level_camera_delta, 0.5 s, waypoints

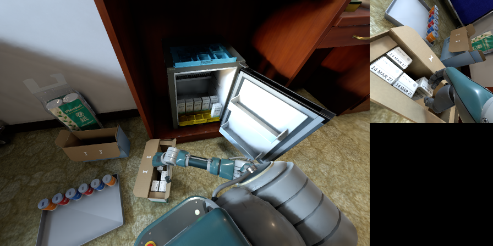R -136 792 296, 14 96 23, -99 12 8, 30, tips 15 26 124, 24 75 126, 6 67 125, -10 40 66, -21 39 60. Base. Head -32 52. Camera 939, 0 79 62, 100 0 0

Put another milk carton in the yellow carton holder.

R502508499502501526499t500498500i500497500m500501500r500500500l500500500 B500500500 E501500
